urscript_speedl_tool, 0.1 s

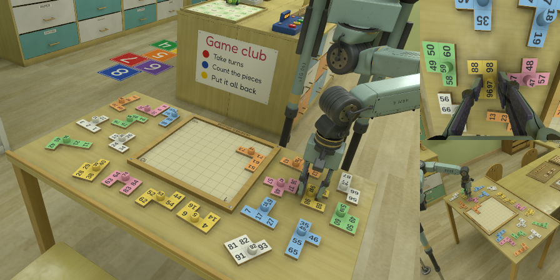R 312 572 649, 0 100 0, -89 0 45, 33. Base. Camera 603, 4 56 83, 100 -8 0

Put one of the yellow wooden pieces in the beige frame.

speedl(in_tool([0.000, 0.000, 0.000, 0.00, 0.00, 0.00]), a=5)
rq_move(228)
set_base([0.000, 0.000, 0.00])
